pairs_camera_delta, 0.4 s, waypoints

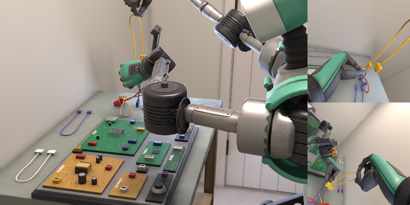R -62 -274 1436, -35 94 -4, -40 -19 -90, 0, tips 18 41 107, 20 54 108, 6 45 63, -10 43 56, -22 42 50. L -57 -84 1449, 12 22 97, 99 -2 -12, 0, tips 14 -40 126, 17 -49 125, 6 -45 63, -10 -43 56, -22 -41 51. Base. Camera 514, 0 -95 -32

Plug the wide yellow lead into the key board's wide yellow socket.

R: position x=+0 y=+0 z=+0 rotation rx=+0.1 ry=+0.8 rz=+0.5 thumb thumb_x=+1 thumb_y=+8 thumb_z=-5 index index_x=+1 index_y=-7 index_z=-4 middle middle_x=+0 middle_y=+0 middle_z=+0 ring ring_x=+0 ring_y=+0 ring_z=+0 little little_x=+1 little_y=-1 little_z=+1 | L: position x=+0 y=+0 z=+0 thumb thumb_x=+3 thumb_y=-20 thumb_z=-7 index index_x=+3 index_y=+14 index_z=-6 middle middle_x=+0 middle_y=+1 middle_z=+1 ring ring_x=+0 ring_y=+0 ring_z=+0 little little_x=+1 little_y=+2 little_z=+1 | base forward=+0 left=+0 turn_left=+0.0
